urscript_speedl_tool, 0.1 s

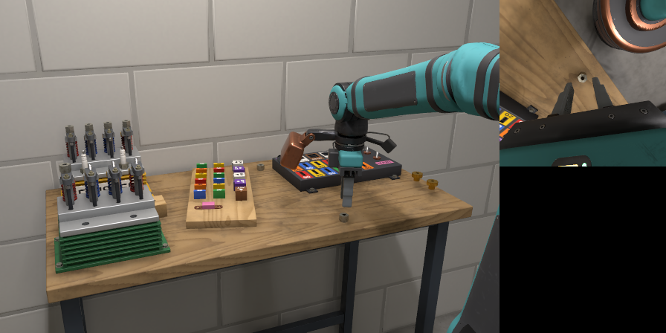R 219 472 1053, 0 100 -1, -9 -1 -100, 36. Base. Camera 531, 0 35 94, 100 0 0

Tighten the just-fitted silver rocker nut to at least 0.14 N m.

speedl(in_tool([0.000, 0.000, 0.000, 0.00, 0.00, 0.00]), a=5)
rq_move(171)
set_base([0.000, 0.000, 0.00])
